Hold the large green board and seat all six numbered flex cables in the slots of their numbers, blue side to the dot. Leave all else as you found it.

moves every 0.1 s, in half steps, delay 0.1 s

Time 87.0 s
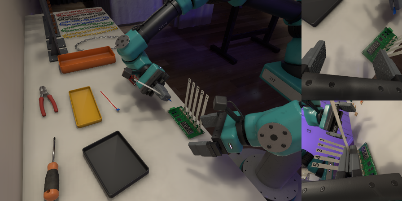C541 R514605372551520416433571477000 L533609339427555540548501588094

R524526545488488553500 L516528525500554500500
R530526538488488555500 L511528528497556495500
R535528529488488557500 L511526530491556492500
R537526519488490555500 L509524530489550492500
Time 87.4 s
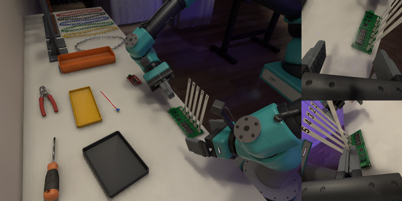C541 R519610382547532417414537466000 L537615344448556565579501562094

R534522512489490547500 L506526536491534492500
R526518511491492537500 L502528535495518495500
R519512508493494525500 L500524531
R513508504497496518500 L500516522
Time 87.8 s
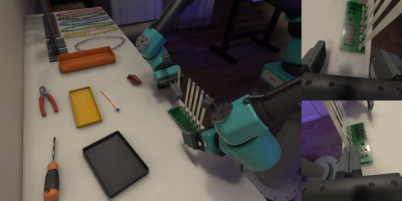C541 R526615384540539417409505458000 L538621352467561572590500543094

L502508513
L501502504
L500500500
hold
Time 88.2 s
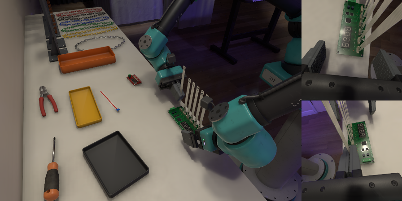C541 R527616384539541417410500457000 L538622354466561571590500543094

R501502496 L500504502500500500460
R506510489 L494514513500500500460
R510516481500498500500 L490522521500500500460
R507518485 L493516515500500500460
R504514491 L497506504500500500468
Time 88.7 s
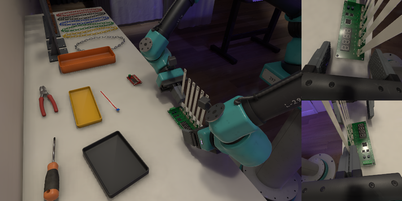C541 R528618382540541418410500457000 L537625356467562571590500543073

hold
R500502498
R500500500
hold
hold
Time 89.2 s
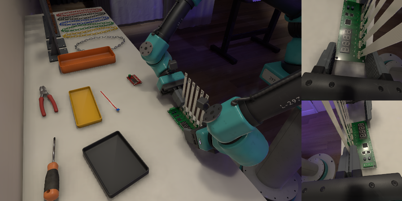C541 R529619381540541418410500456000 L537626357467562571590500543059

hold
R500502500
R500506500
R500508500
R500506500
hold
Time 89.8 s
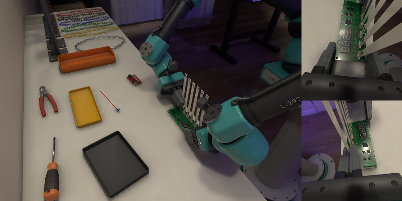C541 R529620381540541418410500456000 L537626357466562571590500543059

hold
R500500498
R500496498
hold
R498500500
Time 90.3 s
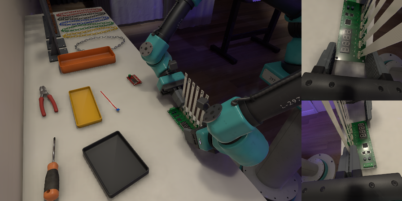C541 R529619381540541418410500456000 L537626357467562571590500543059

R498506500
R500508500
hold
hold
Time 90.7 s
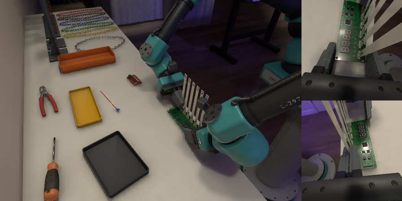C541 R529621381540541418410500456000 L537626357467562571590500543059

R500502500
hold
R500500500
hold
R500502500
R500506500
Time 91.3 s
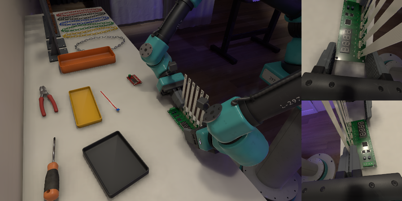C541 R529621381540541418410500456000 L537626357467562571590500543059

R500508500
R500510500
hold
R500506500
